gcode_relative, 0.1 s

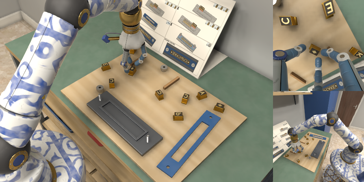R 564 231 55, 0 1 -100, 88 47 0, 34, tips 0 -43 147, 14 8 147, -14 8 147. Base. Camera 103 -476 778, 39 58 -72, 82 -58 -2

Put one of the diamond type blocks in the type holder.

G91 G1 X-0.2 Y0.4 Z-7.0 A0.0 B0.0 C0.0 S33.4
